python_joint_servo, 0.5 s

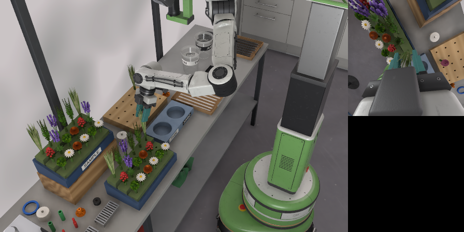R joints -123 77 105 115 -53 -75 -70, 512 394 1015, 11 32 -94, 94 -33 0, 34. Torso joints 592. Base. Camera -285 1319 2192, 40 -59 -70, -85 -52 -5
arm.servo_j([-2.144, 1.350, 1.831, 2.014, -0.929, -1.310, -1.216])
arm.gripper.move(0.034)
torso.move(0.592)
base.move(0.000, 0.000, 0.000)

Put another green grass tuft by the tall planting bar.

arm.servo_j([-2.144, 1.333, 1.849, 1.983, -0.924, -1.282, -1.198])
arm.gripper.move(0.033)
